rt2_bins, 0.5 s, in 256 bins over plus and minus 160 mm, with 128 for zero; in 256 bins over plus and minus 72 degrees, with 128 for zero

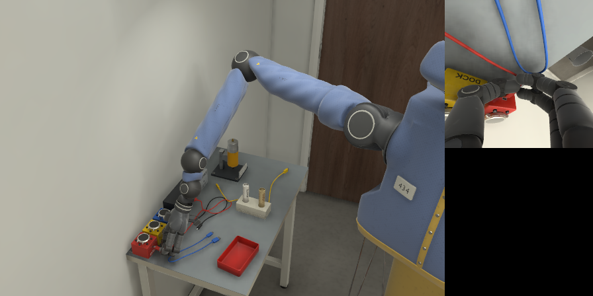R 589 -656 27, 48 0 -88, 36 92 19, 0, tips 0 -9 159, 15 4 159, -15 7 160. Base. Camera 1133 431 1243, -50 -67 -54, -79 61 -2

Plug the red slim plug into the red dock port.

0 129 127 129 129 125 128 254 128 128 128 128 128 128 128 128 128 128 128 128
